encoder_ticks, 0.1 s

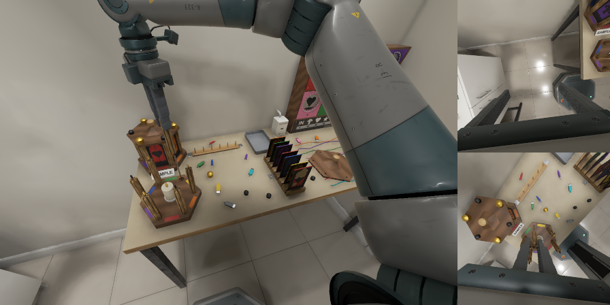R joints 119 9 -96 85 -61 91 -45, 568 47 278, 0 0 -100, -87 -50 0, 19. L joints -7 118 19 101 119 -94 18, 458 536 295, 0 0 -100, 0 -100 0, 128. Torso joints 594. Base. Head -16 42. Camera 135 -20 526, 71 -21 -67, -27 -96 0
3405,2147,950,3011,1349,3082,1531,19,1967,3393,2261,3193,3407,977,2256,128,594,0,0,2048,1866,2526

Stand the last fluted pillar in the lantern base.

3400,2148,948,3016,1345,3076,1534,0,1967,3393,2261,3194,3407,977,2256,128,594,0,0,2048,1867,2526
